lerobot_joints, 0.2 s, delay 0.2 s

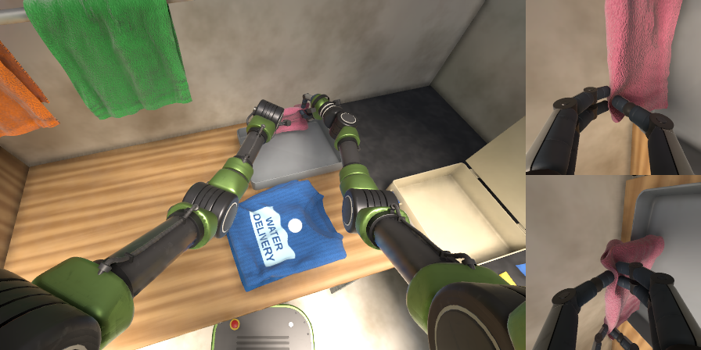R joints 4 37 45 100 -32 78, 866 -162 157, 67 34 -66, -59 -31 -75, 1, tips 0 -7 142, 12 11 145, -12 11 146. L joints -23 41 51 -11 -71 29, 821 -4 157, 89 7 -46, -46 -3 -89, 1, tips 0 6 142, 12 -12 147, -12 -11 146. Torso joints 668. Base. Head 0 57. Camera 106 -1 859, 54 0 -84, 0 -100 0
{"right_j1.pos": 3.8, "right_j2.pos": 37.5, "right_j3.pos": 45.2, "right_j4.pos": 99.6, "right_j5.pos": -31.6, "right_j6.pos": 77.8, "right_grip.pos": 1, "right_thumb_x.pos": 0.0, "right_thumb_y.pos": -7.0, "right_thumb_z.pos": 141.5, "right_index_x.pos": 11.5, "right_index_y.pos": 10.6, "right_index_z.pos": 145.3, "right_middle_x.pos": -11.5, "right_middle_y.pos": 11.4, "right_middle_z.pos": 146.0, "left_j1.pos": -22.6, "left_j2.pos": 41.2, "left_j3.pos": 50.6, "left_j4.pos": -10.7, "left_j5.pos": -71.5, "left_j6.pos": 28.5, "left_grip.pos": 1, "left_thumb_x.pos": 0.0, "left_thumb_y.pos": 6.5, "left_thumb_z.pos": 142.0, "left_index_x.pos": 11.5, "left_index_y.pos": -11.8, "left_index_z.pos": 146.6, "left_middle_x.pos": -11.5, "left_middle_y.pos": -11.0, "left_middle_z.pos": 146.3, "t1.pos": 667.6, "forward.pos": 0.0, "left.pos": 0.0, "turn_left.pos": 0.0, "pan.pos": 0.1, "tilt.pos": 57.4}

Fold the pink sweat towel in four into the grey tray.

{"right_j1.pos": 4.3, "right_j2.pos": 34.0, "right_j3.pos": 47.6, "right_j4.pos": 93.7, "right_j5.pos": -31.6, "right_j6.pos": 82.3, "right_grip.pos": 0, "right_thumb_x.pos": 0.0, "right_thumb_y.pos": 6.4, "right_thumb_z.pos": 135.1, "right_index_x.pos": 11.5, "right_index_y.pos": -3.6, "right_index_z.pos": 138.8, "right_middle_x.pos": -11.5, "right_middle_y.pos": -3.9, "right_middle_z.pos": 138.6, "left_j1.pos": -23.1, "left_j2.pos": 41.7, "left_j3.pos": 47.0, "left_j4.pos": -7.3, "left_j5.pos": -75.1, "left_j6.pos": 28.6, "left_grip.pos": 0, "left_thumb_x.pos": 0.0, "left_thumb_y.pos": -8.3, "left_thumb_z.pos": 134.7, "left_index_x.pos": 11.5, "left_index_y.pos": 4.8, "left_index_z.pos": 139.1, "left_middle_x.pos": -11.5, "left_middle_y.pos": 5.6, "left_middle_z.pos": 139.0, "t1.pos": 667.7, "forward.pos": -0.1, "left.pos": 0.0, "turn_left.pos": 0.0, "pan.pos": 0.0, "tilt.pos": 57.3}
